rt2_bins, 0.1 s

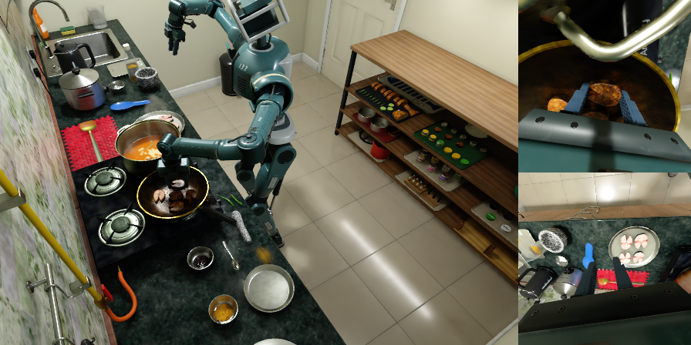R 384 -329 1206, 26 -9 -96, -41 89 -19, 30. L 459 362 1000, 0 0 -100, -99 14 0, 54. Base. Camera 383 1293 1992, -18 -67 -72, -97 26 0

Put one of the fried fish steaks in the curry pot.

0 128 128 128 128 128 128 186 128 128 128 128 128 128 137 128 128 128
